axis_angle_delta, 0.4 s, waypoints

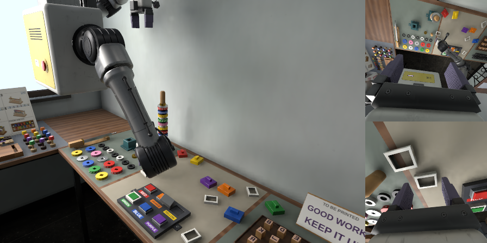R 219 -176 41, -1 0 -100, -11 -99 1, 65. L 340 0 638, 0 0 -100, 0 -100 0, 94. Base. Camera -303 -949 583, 65 68 -34, 73 -69 2

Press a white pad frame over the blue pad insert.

right position: -0.1 -0.1 -0.3; rotation: 0.45 -0.87 0.19 0.2
left position: 0.0 0.0 0.0; rotation: -0.97 0.21 -0.13 0.1
